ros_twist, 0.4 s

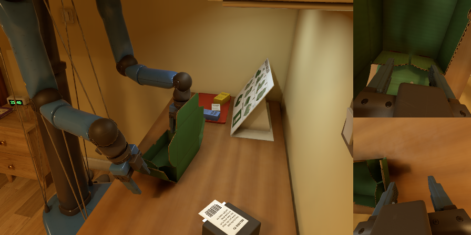R 508 -253 97, 24 34 -91, 11 -94 -32, 62. L 485 107 76, -1 1 -100, -100 -1 1, 70. Base. Camera 900 -816 679, -38 80 -47, 90 43 0

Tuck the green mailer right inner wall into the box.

right_twist: {linear: {x: 0.008, y: 0.105, z: 0.001}, angular: {x: -0.01, y: -0.12, z: 0.00}}
right_gripper: {position: 0.062}
left_twist: {linear: {x: -0.001, y: -0.001, z: 0.000}, angular: {x: 0.00, y: 0.00, z: 0.00}}
left_gripper: {position: 0.070}
cmd_vel: {linear: {x: 0.000, y: 0.000}, angular: {z: 0.000}}
